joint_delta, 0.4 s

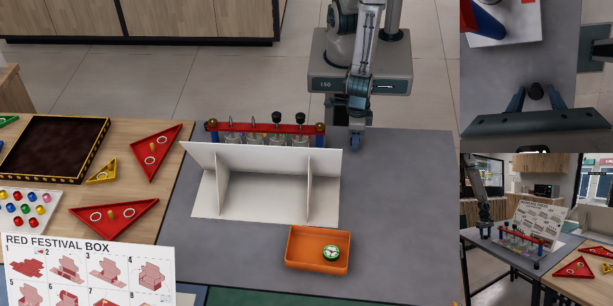R joints -17 31 -11 135 21 16 77, 407 41 16, -1 0 -100, -100 -1 1, 46. Torso joints 529. Base. Camera 1677 3 1202, -69 -20 -69, -19 98 -10

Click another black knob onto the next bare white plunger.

R500500500500500500500472 B500500500
